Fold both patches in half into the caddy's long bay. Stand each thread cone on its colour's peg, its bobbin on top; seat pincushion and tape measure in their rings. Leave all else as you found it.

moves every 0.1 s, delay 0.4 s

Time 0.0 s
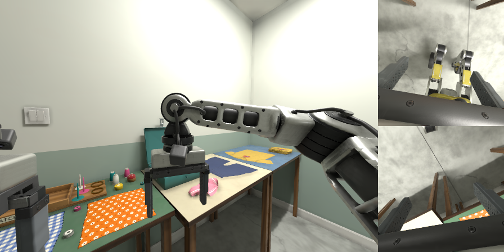C503 R495549318500600500405500469110e566508308 L443543278500600500595500532110e391502230 E481503

hold
R500498500 L500498500
R500493500e500493500 L500493500e500493500
R500486500e500485500 L500486500e500485500
R500480500e500480500 L500480500e500480500
R500476500e499479500 L500476500e501479500
R500476500e499479499 L500476500e501479500
R500479500e500480500 L500479500e500480500
R500479500e500479500 L500479500e500480500
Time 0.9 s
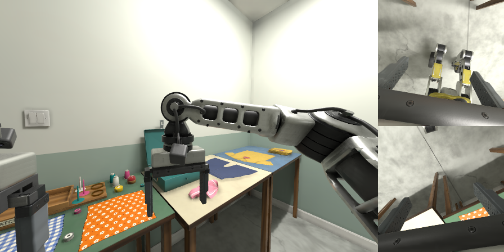C503 R495549318500600500405500469110e566508308 L443543278500600500595500532110e391503230 E481503

R500479500e500479500 L500479500e500480500
R500480500e500480500 L500480500e500480500
R500481500e500480500 L500481500e500480500
R500482500e500480500 L500482500e500480500
R500481500e500480500 L500481500e500480500
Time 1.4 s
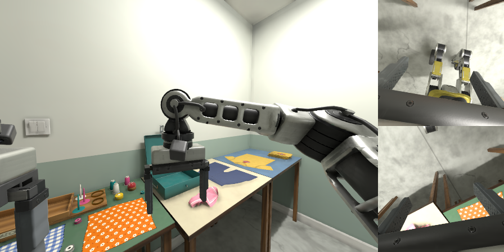C503 R495548318500600500405500468110e565507308 L443541278500600500595500532110e391501230 E481503

R500480500e500481500 L500480500e500480500
R500481500e500481500 L500481500e500481500
R500483500e500482501 L500483500e499482500
R500488500e501484501 L500488500e498483500
R500495500
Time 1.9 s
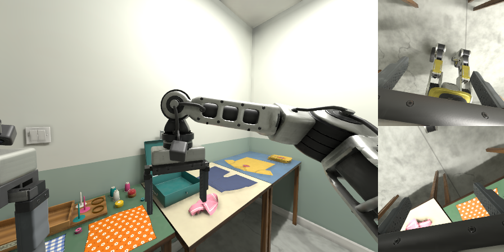C503 R495548318500600500405500469110e565508308 L443541278500600500595500532110e391502230 E481503

hold
L500500500
hold
hold
hold
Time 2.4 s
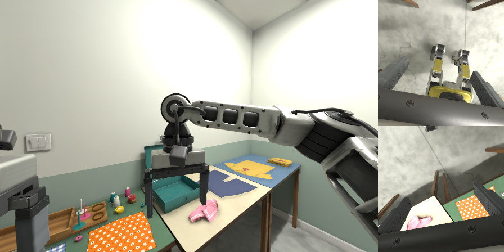C503 R495550318500600500405500468110e566508308 L443543278500600500595500532110e391502230 E481503

B505500507
B515500520
B526501535
R498501502 L498501502 B535502549
B543502559
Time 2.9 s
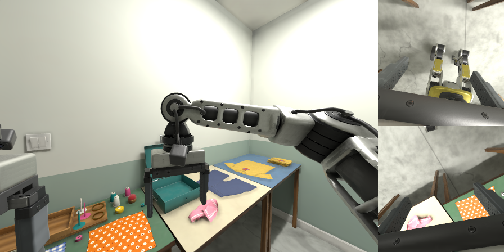C503 R495549318500600500405500469110e566507308 L443543278500600500595500532110e391502230 E481503

B548503566
R499500501 B551503570
L499500500 B551503570
B548503566
B542503559
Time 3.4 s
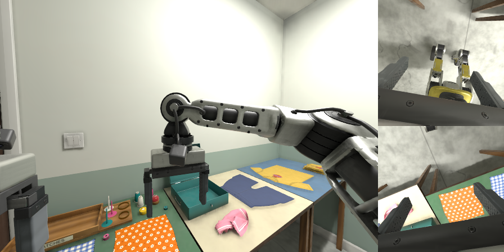C503 R495549318500600500405500468110e565507309 L443543278500600500595500532110e391502230 E481503

B535502549
B526501536
B515500522
R502500499 B507500507
L502499499 B510500495
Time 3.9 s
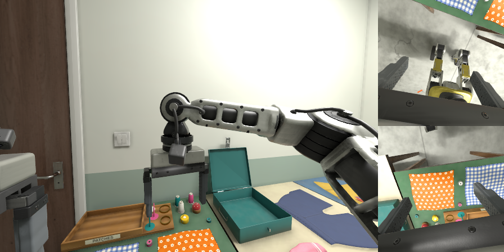C503 R495549318500600500405500469110e568507305 L443543278500600500595500532110e392502230 E481503

B522500487
R500501503 B537499481
B549499476
B557499473
B560499471
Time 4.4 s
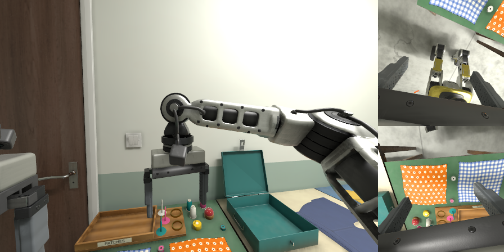C503 R495549318500600500405500468110e565508308 L443543278500600501595500532110e391502230 E481503

B558498472
B552498474
B543499478
B532500484
B518500491
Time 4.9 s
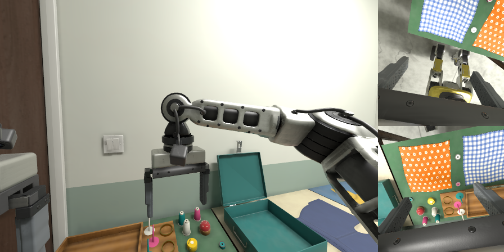C503 R495549318500600500405500469110e566507306 L444543278500600500595500532110e392502226 E481503

R500499498
hold
hold
hold
hold
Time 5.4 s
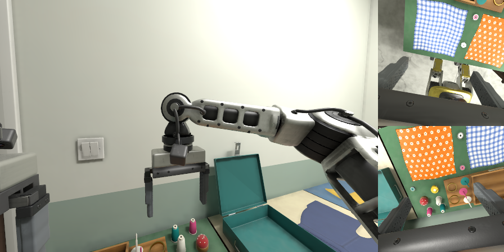C503 R495550318500600500405500469110e566507307 L444543278500600500595500532110e391501230 E481503

hold
hold
E504506
E516528
E535560
E554593
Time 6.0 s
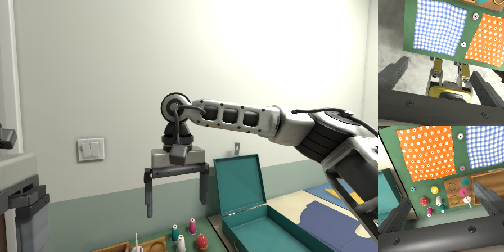C503 R495549318500600500405500469110e566508308 L443543278500600500595500532110e391502230 E481503

E568616
E573625
E569617
E555594
E535559
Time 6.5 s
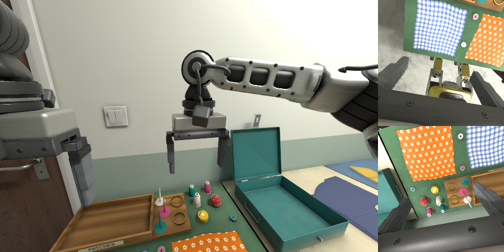C518 R510543317500600500401500484110e578501296 L452536286500600500599500516110e393495247 E490518

hold
hold
hold
hold
hold
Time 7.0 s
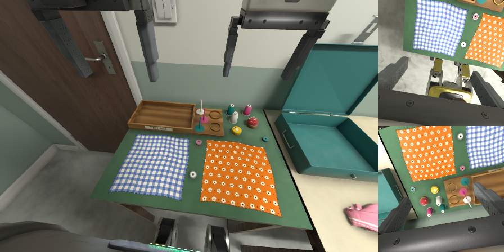C548 R537531314500600500401500515110e595489274 L473525302500600500599500486110e404483283 E508549

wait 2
L500501501500499500500
L498505504500496499500
L496512507499492498500e494512506
L494518511498487497500e491519510
L493524514498482497500e488524510
L491529515498478497500e486529509
L488534516497474496500e483534507
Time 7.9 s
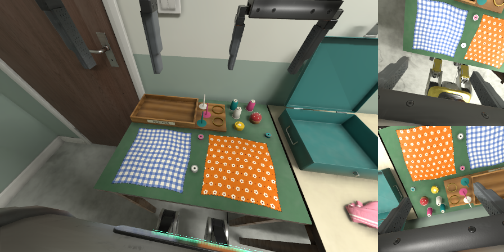C550 R538531314500600500401500516110e596489273 L473525303501600500599499487110e404484284 E509550

L486539516497471496500e481536504
L484543514497469497500e480538500
L482544511497467498500e480538495
L479545508496466499500e480536490
L478544504496466499500e481533486
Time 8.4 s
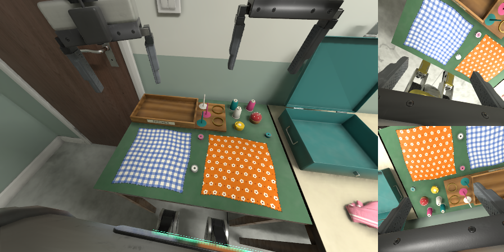C550 R538531314500600500401500516110e596489273 L469539310507600497597493523110e398498289 E509550

L478542501497468500500e482529483
L478538498497470502500e485524483
L479533496497473502500e489520484
L481528496498477502500e488516483
L483522495499481502500
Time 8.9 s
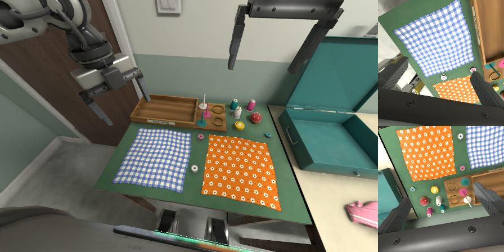C550 R538531314500600500401500516110e596489273 L460561316513599496569494572110e387518286 E509550

L487515495499486502500
L493509497499492502500
L497504499500497501500
hold
L500500500
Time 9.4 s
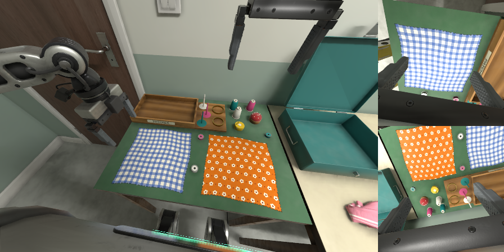C550 R538531314500600500401500516110e596489273 L448581314511599498522499598110e380528277 E509550

hold
hold
R498503500500502500500
R495507499500505500493 L500501500500500500493
R491513498499509500500 L500503500
R487519498499513500494 L500504500500500500492
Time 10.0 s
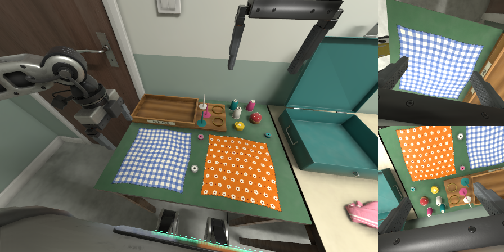C550 R538531314500600500401500516110e596489273 L445583313510600499514500599110e379528275 E509550

R484524497499516500500 L500504500
R484525497499518501495 L500504500500500500494
R484524497499518501500 L500504500
R483525497499517501494e490500507 L500504500500500500495
R483525496499517501500 L500505500
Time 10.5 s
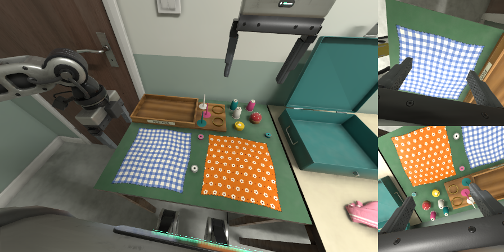C550 R535535313500600499403500526097e594490275 L445584313510600499514500599097e379529275 E509550

R483524496499517501494 L500505500500500500494
R483524497499517501500 L501504500
R483525498500518501495 L500504500500500500495
R483525497500518501500 L500505500
R483524497499517501494 L500505500500500500494
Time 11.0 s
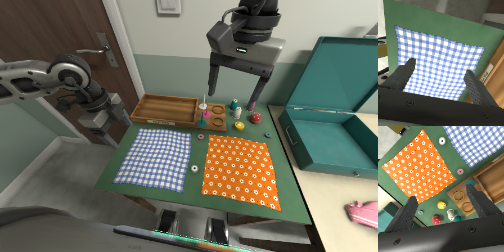C550 R526549311499600497417500556086e589491279 L445587313510600499514500599086e379529275 E509550

R484525497499517501500 L500504500
R483525497500517501494e484502507 L500504500500500500494
R483524497500517501500 L500504500
R483524498500518501495 L500504500500500500495
R483525498500518502500 L501505500
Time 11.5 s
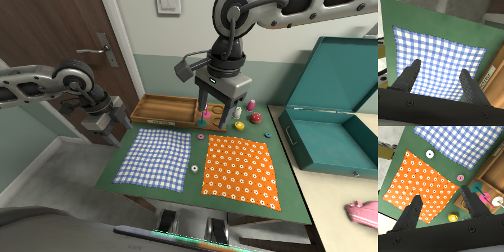C550 R516562310496600497440500580069e583493284 L446589313510600499514500599069e379530276 E509550

R483525497500517502494 L500505500500500500494
R483524497500517501500 L500504500
R483524497500518501495 L500504500500500500495
R484524498500517501500 L500504500
R484523498500517501500 L500504500
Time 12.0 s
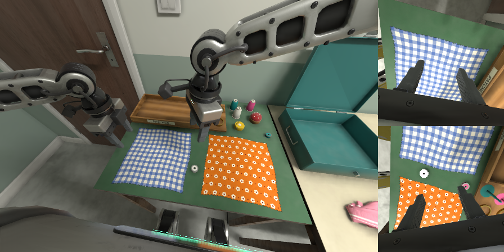C550 R506577308493600498473500596058e574496288 L446592313510600499514500599058e380530276 E509550

R487519498500514501500e482503503 L500504500
R492513498500509501500
R496506499500504501500 L500501500
R498502500500501500497 L500500500500500500497
R499500501500500500497
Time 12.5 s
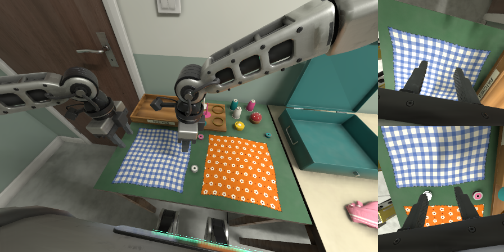C550 R498590307491600500502500600047e562500292 L446594313510600499514500599047e380531276 E509550

hold
hold
hold
R500507499 L500508499
R500517499 L500518499
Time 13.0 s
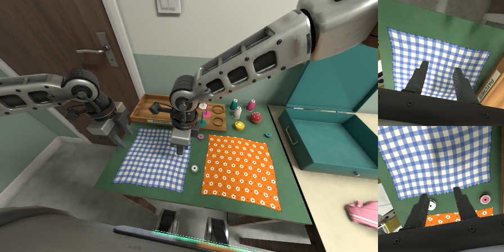C550 R494594306490600501514500599044e559500293 L446595313510600499514500599044e380531276 E509550

R499528499500501500500 L501529500
R499535499 L500536500
R500533499 L500534500
R500526500 L500526500
R500517500e501516504 L500517500
R500509500e504512503 L500509500
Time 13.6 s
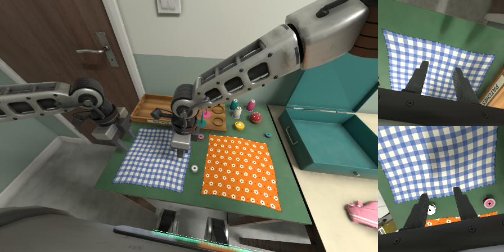C550 R494601306490600501515500599044e557504295 L446602313510600499514500599044e380533277 E509550

R500504501e503505501 L500504500500501500500
R500502501500500500490e501504501 L500504500500501500490
hold
R500502501500500500490 L500504500500500499490
R500502500500500500490 L500504500499500499490
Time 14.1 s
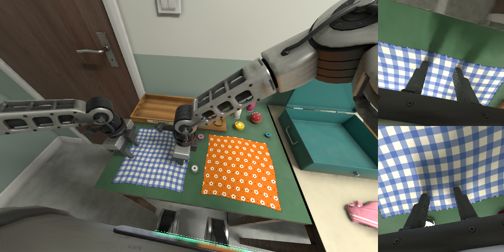C550 R494614306490600501515500599044e555513297 L446614313510600499514500599044e382536279 E509550

R500502500500500500490 L500504500499500500490
R501502500500500500490 L500504500500500500490
R501502500500500500490 L500504499500500500491
R500502501500500500490 L499504498499500500492
L499504499
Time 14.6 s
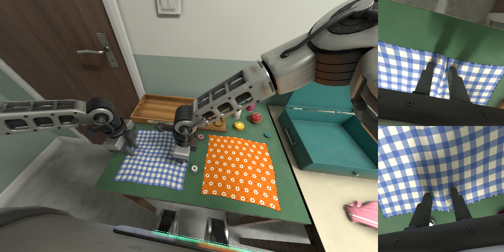C550 R494614306490600502515500599033e555514298 L446614313510599499515500599026e382537279 E509550

R501502500500500500493 L499504499500500500495
R501502501500500500493
R501502500500500500495 L500504499499500500500
hold
hold
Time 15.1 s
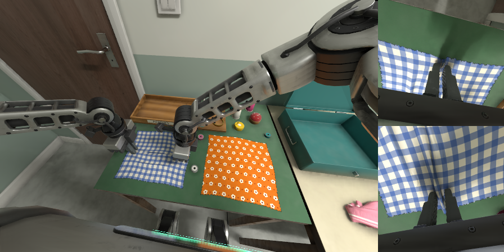C550 R494614306490599502515500599015e555514297 L446614314510600499515500599007e382537279 E509550

R501494500 L499496499
R501483500 L499485499
R500466500 L500467500
R500454499 L500454500
R501449500 L500449500
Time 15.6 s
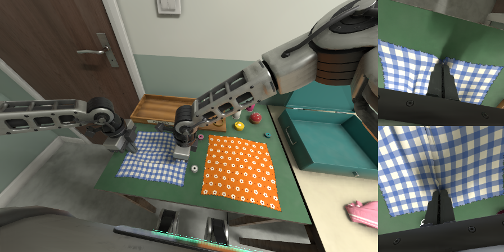C550 R494614306489599502515499599002e555514297 L446614314510600499515500599002e382537279 E509550

R500448500 L500448500
R500449501 L500448501500500500500
R500451504500500499500e508477488 L500451504
R500459513502500499500e503482490 L500459513502500500500
R500469524504500499500e500489494 L499469524504500500500e505490509
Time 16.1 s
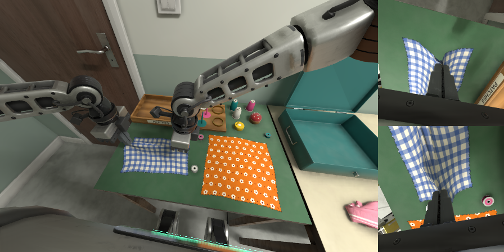C550 R494595306490599502515499599002e561503294 L446596313510599499515500599002e380532276 E509550

R499480537507501499500 L499480537507499499500e507491512
R499489547509501499500 L499489547509499499500
R499495553510501498500 L499495553510499499500
R500498555511501498500 L500497555511499498500
R501499555512501499500 L500499555512498498500
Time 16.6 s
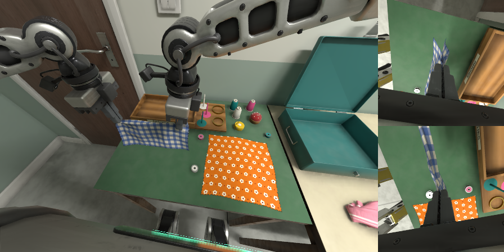C550 R494570312491599505515496599002e564492289 L446571319510599502515497599002e381526278 E509550

R502500554512501499500 L501501555512498499500
R503503553512501498500 L503503554512499499500
R505506553512501498500 L504505553513499498500e514501516
R506507552512501499500 L505507551513499498500
R507508551512501499500 L506507551512499499500
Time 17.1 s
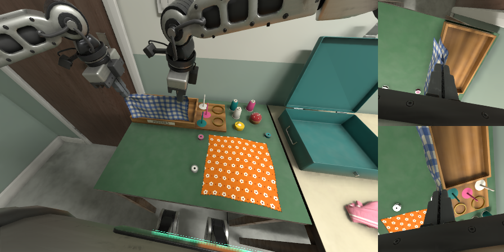C550 R494567340494597523517478596002e558496291 L446568347513597520512479597002e387526287 E509550

R507509551513501498500 L507509550512498499500
R506509549513501498500 L507510549512498498500
R505513541510501499500 L505514541510499498500
R504519531508501499500 L504518530508500499500
R502525517 L502525516505500500500
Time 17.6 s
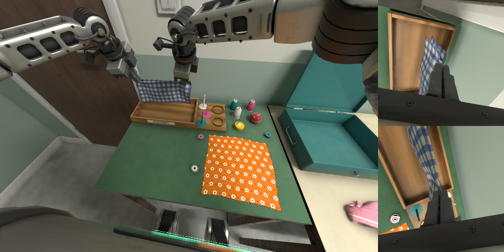C550 R497570368497590543518458589002e549506295 L449570375515590540509458590002e396527297 E509550

R500529504 L500530503
R499530492499500500500e506515503 L498530492499500500500
R498529484497500500500e513512503 L497528485497500501500
R497527480495499501500e513506503 L497527480495500501500e492504494
R497525478495499501500 L497526477495500501500
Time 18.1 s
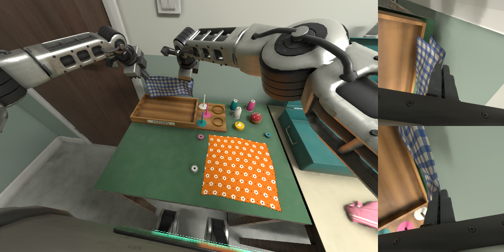C550 R500578387500583556518445581002e539522296 L451579394517583554507445583002e404533303 E509550

R497524476495500500500 L496523475495500500500
R497523474494500500500 L496523474494501500500
R496520473494500501500 L496520473495501501500
R497517472495500501500 L496518472495501501500
R496515470496499501500 L496515471495500501500
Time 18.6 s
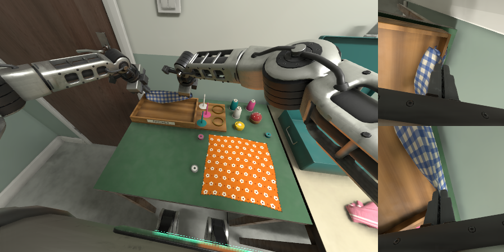C550 R498593379499586552518449584002e544526298 L450594386516586549508449586002e401537300 E509550

R496513471496499500500 L496513471495500501500
R497509478496500500500 L497509478
R498506486 L498506486498500500500
R500503493 L499503493
R500501498499500500500
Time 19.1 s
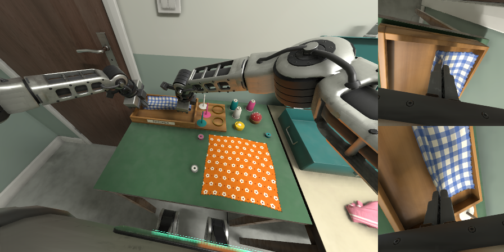C550 R496604364497590544517458589002e549525298 L448605371515590540509458590002e394539295 E509550

L500500500
hold
hold
R500500500500500500512 L500500500500501500512
hold
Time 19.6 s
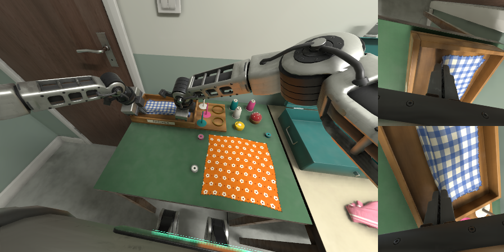C550 R495607357497592540517461590002e551524298 L447607364515592537509461592002e392539292 E509550

L500500500500500500500
R500499500 L500499500
R500493498 L500494498
R499485495 L499486496
R499475490499500500500 L499474491499500500500
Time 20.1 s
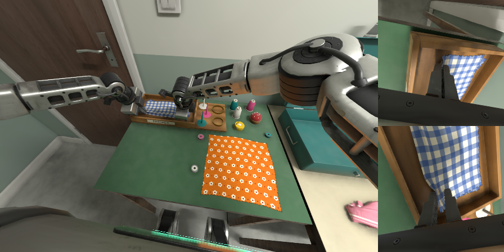C550 R495607357497592540518461591014e551525298 L447607364515592537510461592002e392539292 E509550

R498466486497499501500 L499465486497500501500
R501462480494499501500 L501461480494500501500
R506464475492499501504 L506464475492501501504
R519475472492500501500 L519476473492502501500
R533488471493500501504 L533489472493501501504e509493512
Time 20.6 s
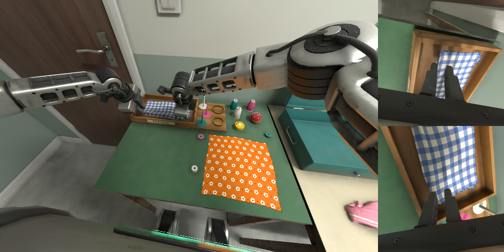C550 R495600354497592539518462591014e552520298 L447601361515592537510462592014e390537290 E509550

R541497471494501501500 L542496472494501501500
R544500470495501501504 L545499472494502501504
R545501469495500500500e544490484 L545500471495502501500
R546501470494500500504e542491481 L546500471495502501504
R546501470494501501500 L545500471495501500500
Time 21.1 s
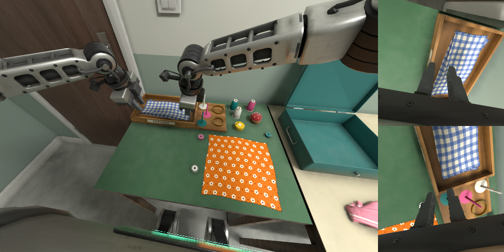C550 R501585342495596529517472595022e567508295 L452586350514596526512472595022e390531291 E509550

R546501469495501501504 L545501472495501500504
R545501469495501500500 L545500472495502501500
R545501470494501500503 L545500471495502501504
R545501470494501501500 L545500471495502501500
R545500469495500501504e537505459 L546500471495502500504
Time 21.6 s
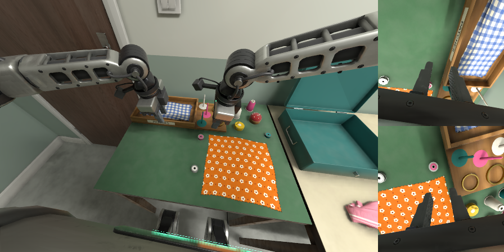C550 R524585326493598520518482597030e591504285 L477586334512598516515482597030e403531303 E509550

R545500469495500500500e534508456 L545499472495501500500
R544501470495501500504e534520453 L544500472495501501503
R542504472495501501500e529525453 L542503474496502501500
R537509476495500501500e522528459 L537508477496502500500
R523518485 L522518486
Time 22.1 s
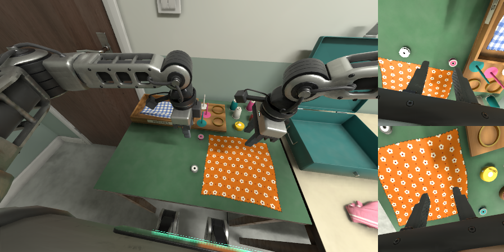C550 R551585307491599510520492598041e613506265 L504586316511599506519492598042e425533313 E509550

R509525494 L508525495499500500500
R501518499 L501518499
hold
L500500500
hold
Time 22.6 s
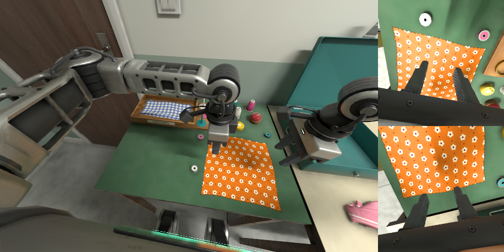C550 R571590293489599502521500598045e627518243 L523590304510600498521500598045e447536316 E509550

R500501501 L500501501
R500508501 L500508500
R500517500 L499517500
R500529500e499514507 L499528500
R500537500 L499536501
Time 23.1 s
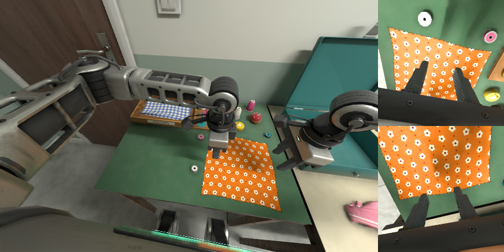C550 R571594293490599502521500598045e627520244 L524595303510600498521500598045e448538316 E509550

R500534500 L500534500
R500526500 L500527500
R500517499 L500517500
R500510500 L500510500
R500504500500501500500e501507500
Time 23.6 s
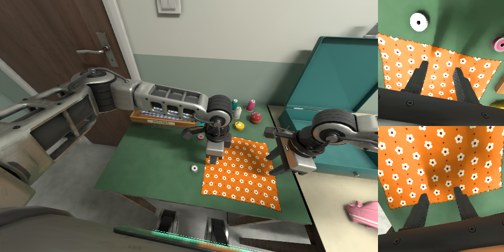C550 R571608293490599502521500598045e626524247 L524608303509600498521500598045e447544315 E509550

R500502500500501500490e501507498 L500504500500500500490
Re501504499
R501502500500500500490 L500504500500500500490
R501502501500500500490 L500504500500500500490
R501502501500500500490 L500504500500500500490
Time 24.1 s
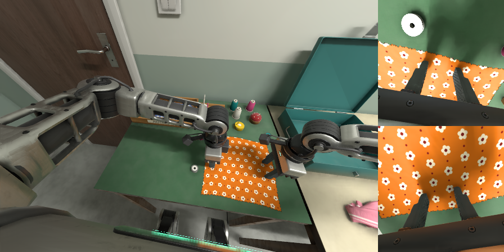C550 R572614293490599502521500598040e626528249 L524614304510600498521500598045e448548314 E509550

R501502501500500500490 L500504500500500500490
R501502500500500500492 L500504501500500500490
R501502500500500500492 L500504501500500500491
R501502500500500500495 L500504501500500500495
hold
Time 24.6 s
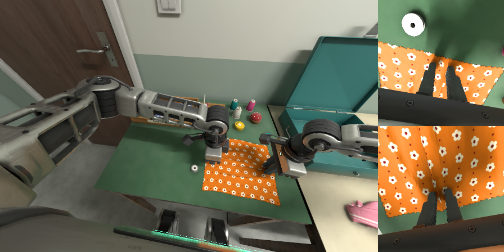C550 R571614293490599502521500598016e626528249 L524614303510600498521500598017e448548314 E509550

hold
hold
R501493500 L499495500e498492502
R501482500 L499484501e499488503
R501465500 L500466500
R500453500 L500452500
